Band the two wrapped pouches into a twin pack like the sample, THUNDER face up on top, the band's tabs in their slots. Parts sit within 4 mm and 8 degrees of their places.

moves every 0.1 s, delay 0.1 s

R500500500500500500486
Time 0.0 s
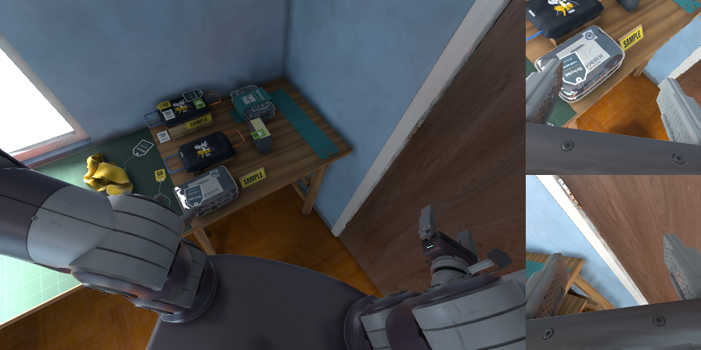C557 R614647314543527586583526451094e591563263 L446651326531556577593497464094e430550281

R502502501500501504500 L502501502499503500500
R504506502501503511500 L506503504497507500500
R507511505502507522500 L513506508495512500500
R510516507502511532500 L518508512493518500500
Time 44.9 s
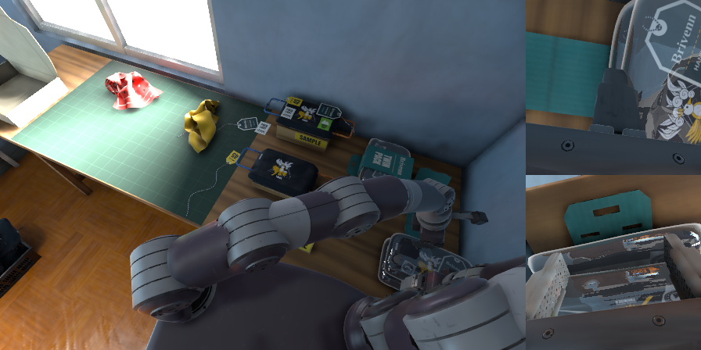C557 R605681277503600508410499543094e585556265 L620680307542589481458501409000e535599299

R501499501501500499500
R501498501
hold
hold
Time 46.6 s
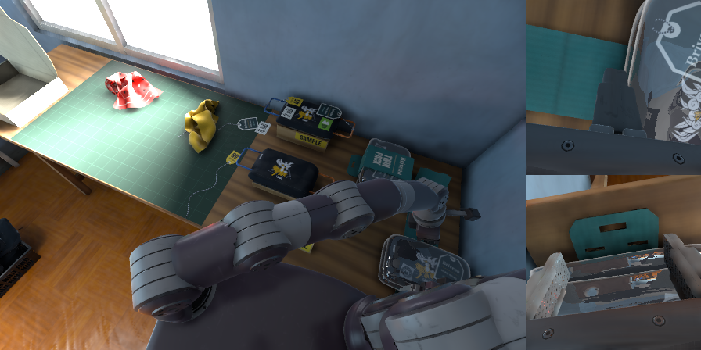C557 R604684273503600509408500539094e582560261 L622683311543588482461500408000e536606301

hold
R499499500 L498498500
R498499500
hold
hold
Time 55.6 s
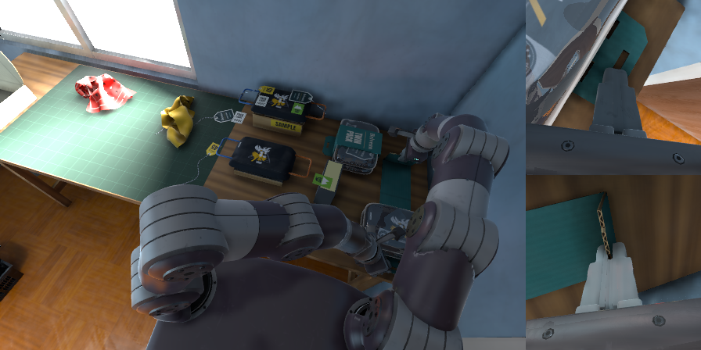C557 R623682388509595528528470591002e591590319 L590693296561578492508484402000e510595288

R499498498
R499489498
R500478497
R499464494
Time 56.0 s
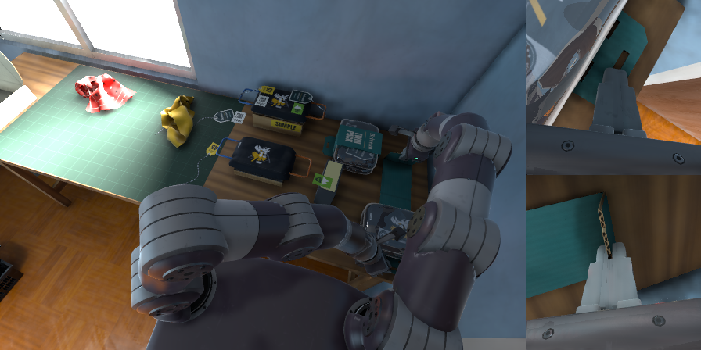C557 R623680388509595529529470591002e591589319 L590693296561578492508484402000e510595288

R498455491500500500500
R495451485502500500500
R494452480503499499500
R492454475504499499500
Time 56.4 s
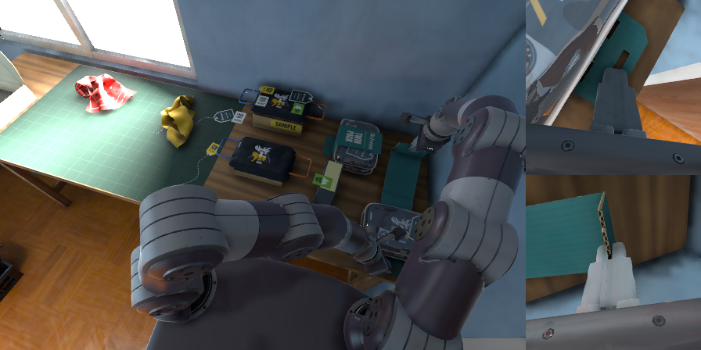C557 R622659383510594532529467590002e588570312 L590693296562578492508484402000e511595288

R490456471504499499500
R489460467504499499500
R489464464503499499500
R488468461502499499500
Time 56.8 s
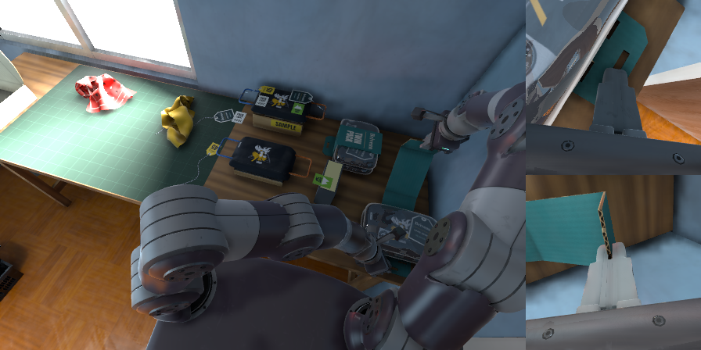C557 R619644372512592538528460587002e583556301 L590693296562578492508484402000e511595288

R486472459502499500500
R486476456502499500500
R485481453501499500500
R484486452502499500500
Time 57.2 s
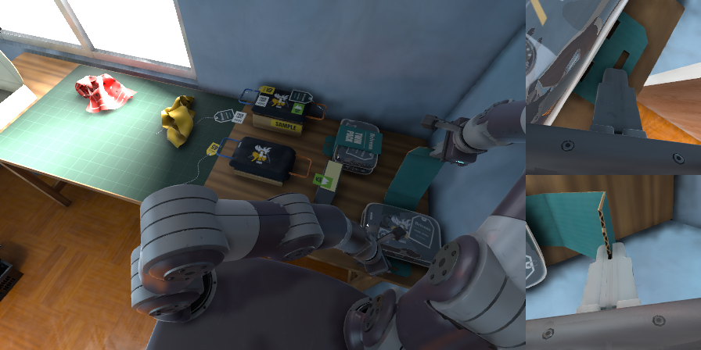C557 R614633355514589543527455585002e576542285 L590693296562578492508484402000e511595289

R484491451502499499500 L498501500
R484496451503499499500e480487463 L495494500
R484501451503499499500e480491465 L490485501
R484506452503499499500e481496469 L479476504e486473501
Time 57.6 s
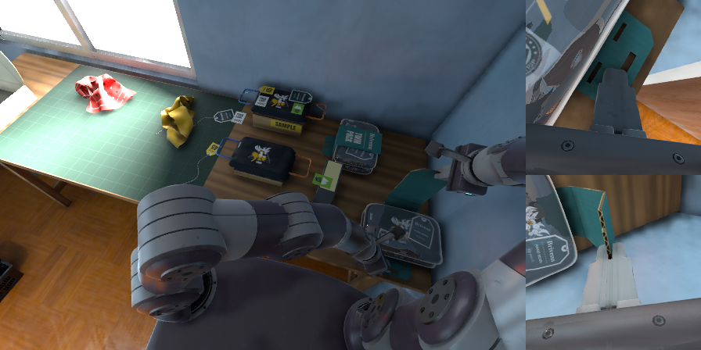C557 R607630335515586548526450582002e566536268 L588692296561579492508484402000e510594289

R484510455502500499500e481499475 L468475506e481468502
R487511464502500500500e487500483 L469479506e483471502
R491509475501500500500e493500491 L477486504e488480502
R496506487 L488493502e495489501
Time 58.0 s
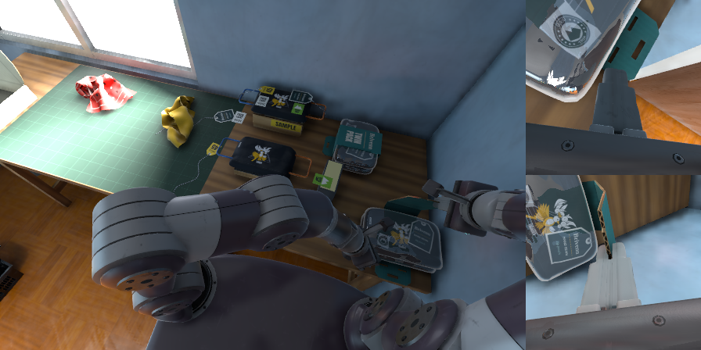C557 R603633317517583553525445580002e557535256 L578682299562578492508484402000e503581289

hold
hold
hold
L499499500
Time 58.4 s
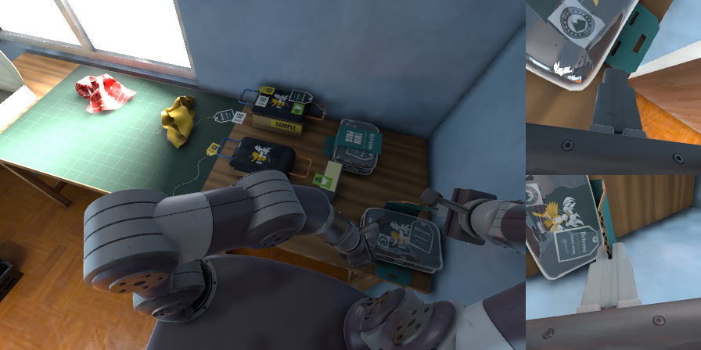C557 R602634316516584552525445580002e557535255 L576682299561579492508484402000e502580289

hold
R500500500500500500540 L497496503501500500500
L492491508
R498503496 L486484515502501500500
R495507489499500500500 L480477523504502500500
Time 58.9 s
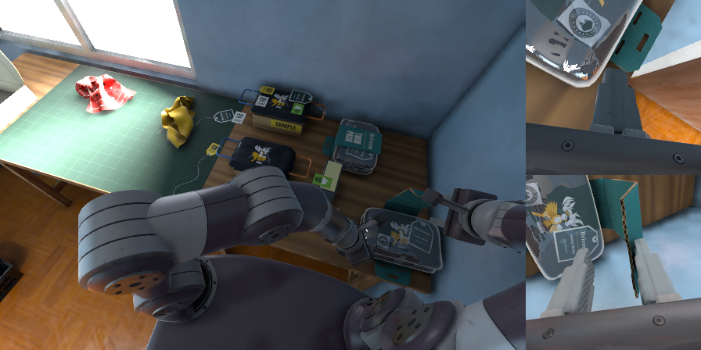C557 R602634316516584553525445580042e557535256 L574679301561579493508485401000e500579290

R492513481 L483474531505502501500
R490519475498500500500 L493476538505502501500
R489526473496500501500 L507483543505502502500
R490531475493500503500 L520491544505502502500
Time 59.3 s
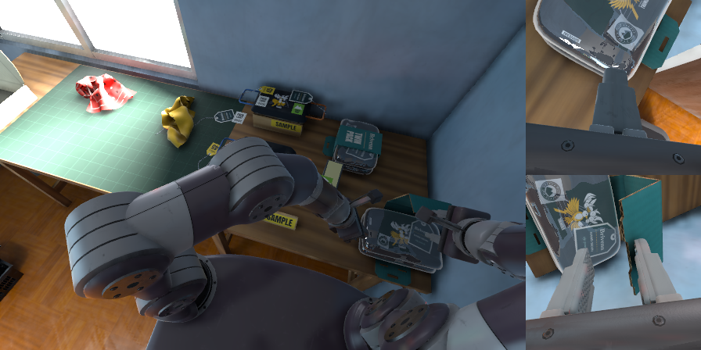C557 R600640308516584551525446581042e557536255 L570669314561580496505492400000e497570295

R492534477491500503500 L527496542505502501500
R492535477490500503500e522511513 L528498539505502500500
R491535478489500503500e524513515 L524498533504501500500
R491536478489500504500e526515516 L518497524503501500500
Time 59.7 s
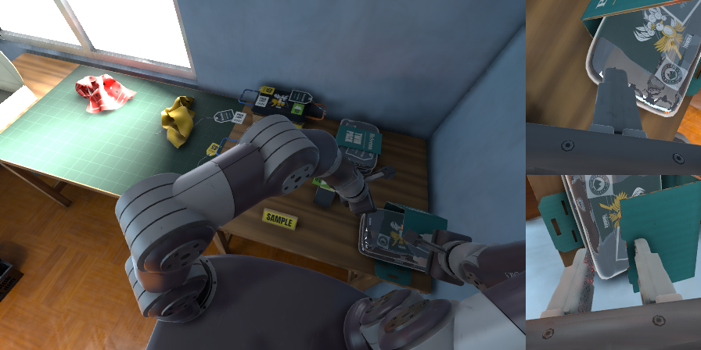C557 R596655298513591540527458586042e563539258 L580668331559581499501498400000e506570304

R492536481489500504500 L510497515
R493536483489500503500e523522516 L504498507e502501503
R495532487490500502500
R496525491492500502500
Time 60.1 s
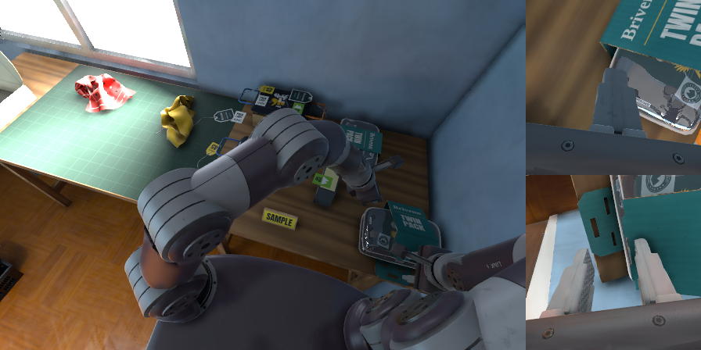C557 R594669290508596526529473592042e573546264 L584667336559581500501500400000e509571308

R497515496
R498506498498500501500
R499501499
L499499499
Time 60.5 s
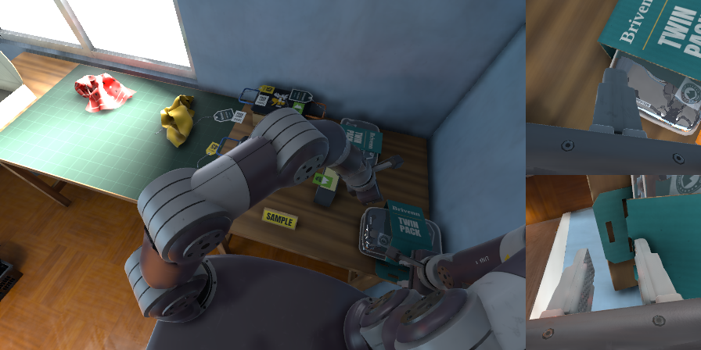C557 R593675289506598520529479593042e577552268 L584667336559581500501500400000e510571308

hold
hold
hold
L509500498
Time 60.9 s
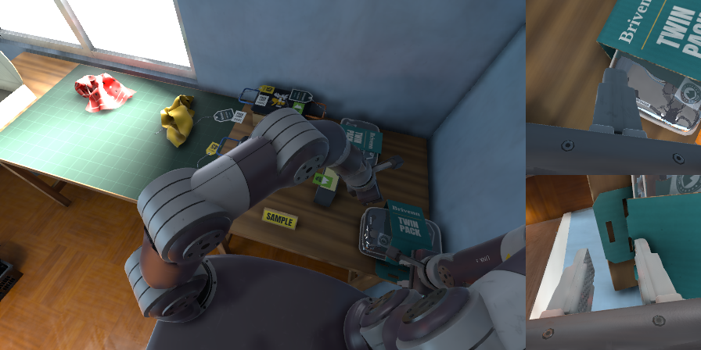C557 R594675289506598520529479593042e577552268 L584667336559581500501500400000e510571308

L520501497
L530503496
L535503495
L535504495
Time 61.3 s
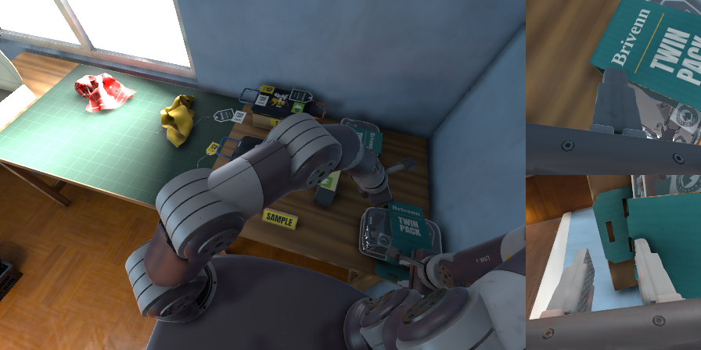C557 R594675289506598520529479593042e577552268 L596668335559581500501500400000e517575308

L532506494
L523509495
L512510496
R498499497 L504507494
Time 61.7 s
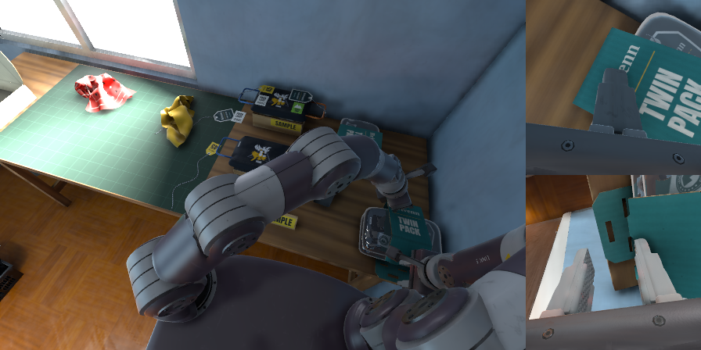C557 R593675289506598520529479593042e577552268 L605671333558581500501500400000e523580308

R498499494 L499503491
R498500491 L496500489
R498500491 L495500488
R498499492 L496499489
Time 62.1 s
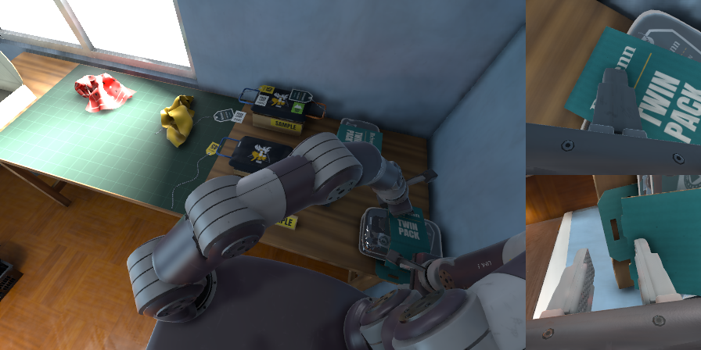C557 R593676286506598520529479593042e577552266 L605673329559581501501500400000e524581306

R498499494 L496499490
R498500495 L496500490
R498500496500499500500 L496500490
R498499496 L496500491
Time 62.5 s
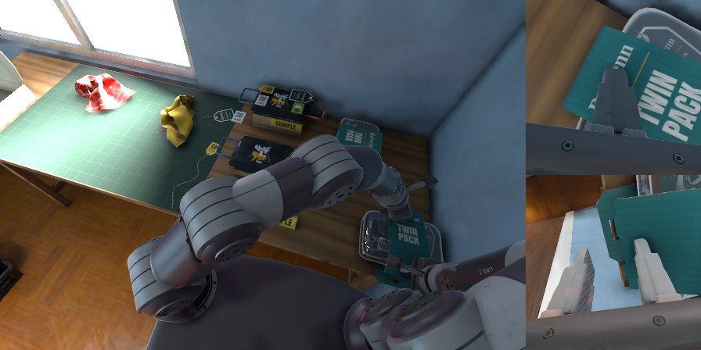C557 R593676284506598520529479593042e576552265 L604673326559581501501500400000e523580304

R499499496 L497500492
L498500494
L498500497
hold
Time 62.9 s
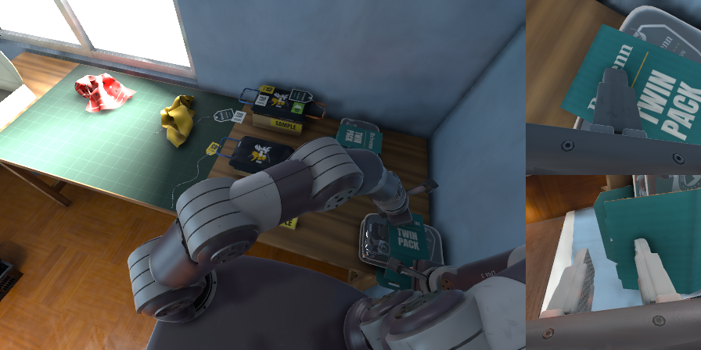C557 R593676283506598520529479594042e576552264 L603673323559581501501500400000e522579302

hold
R500501501502500499479e502502499 Le500499500
R501503502503499499500 L499498500
R502503502504499499500 L499494500498500500500
